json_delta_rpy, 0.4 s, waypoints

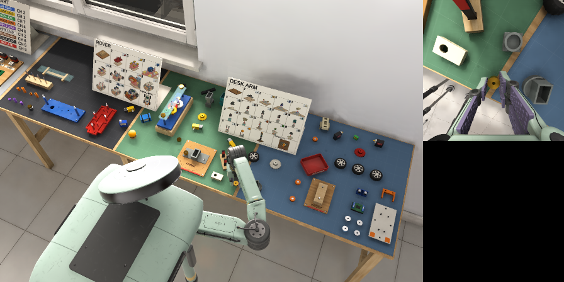R 571 -155 37, 0 0 -100, 50 -87 0, 23. Base. Camera -279 -469 1669, 51 26 -82, 41 -91 -3

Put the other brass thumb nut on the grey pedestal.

{"arm": {"position": {"x": 3.5, "y": 13.4, "z": 113.5}, "rotation": {"roll": -0.1, "pitch": 0.2, "yaw": 12.5}, "grip": 0.10}, "base": {"forward": 0.0, "left": 0.1, "turn_left": 0.0}}
